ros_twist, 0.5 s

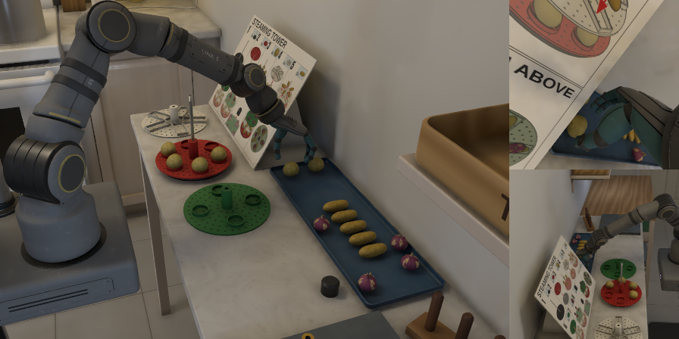R 575 129 58, -1 0 -100, 91 -41 0, 53, tips 12 6 105, 18 73 106, 3 72 105. Base. Camera 145 -779 639, 29 80 -53, 94 -34 1

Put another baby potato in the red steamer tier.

twist: {linear: {x: -0.001, y: 0.001, z: -0.025}, angular: {x: 0.00, y: 0.00, z: 0.00}}
gripper: {position: 0.047}
thumb: {thumb_x: 0.000, thumb_y: 0.006, thumb_z: 0.000}
index: {index_x: 0.000, index_y: -0.006, index_z: 0.000}
middle: {middle_x: 0.000, middle_y: -0.011, middle_z: 0.000}
cmd_vel: {linear: {x: 0.000, y: 0.000}, angular: {z: 0.000}}
